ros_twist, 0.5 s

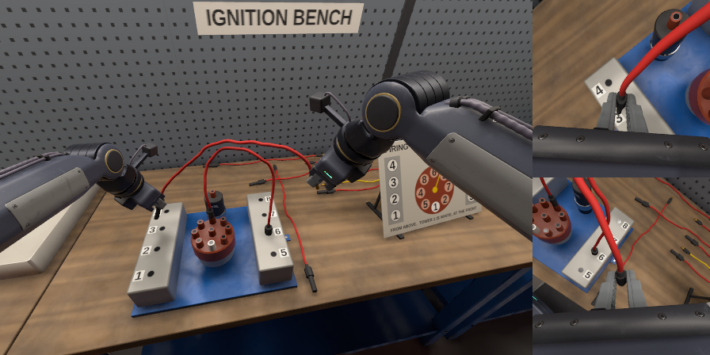R 424 -100 1161, 49 25 -84, 74 -63 24, 14. L 491 298 1023, 47 -6 -88, -50 -84 -20, 13. Base. Camera 58 1 1433, 80 1 -60, 1 -100 0

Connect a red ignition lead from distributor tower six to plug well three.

right_twist: {linear: {x: -0.048, y: 0.178, z: -0.017}, angular: {x: 0.48, y: -0.17, z: -0.23}}
right_gripper: {position: 0.001}
left_twist: {linear: {x: -0.060, y: 0.015, z: 0.028}, angular: {x: -0.38, y: -0.35, z: 0.28}}
left_gripper: {position: 0.000}
cmd_vel: {linear: {x: 0.000, y: 0.000}, angular: {z: 0.000}}
